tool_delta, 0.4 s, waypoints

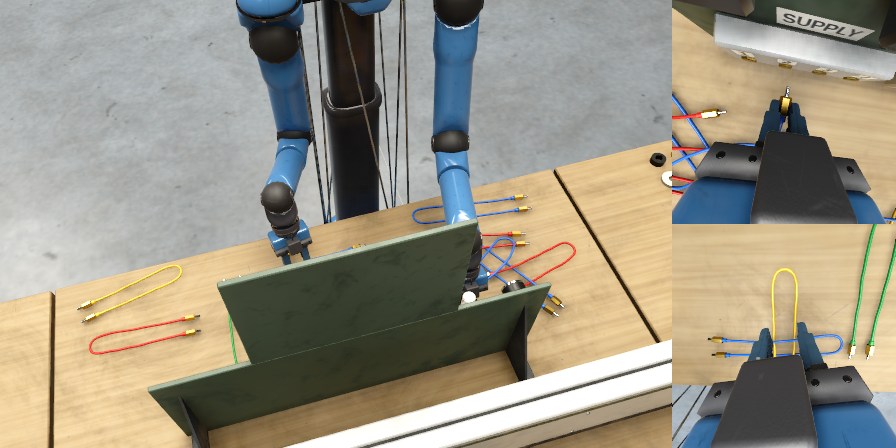R -172 1340 805, 13 95 -28, -91 0 -42, 37. L 249 1404 700, 8 94 -34, -97 0 -24, 16. Base. Camera 1473, -5 82 57, 100 6 0

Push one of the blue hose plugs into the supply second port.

R499500499 L502500502500500500484 B500500500
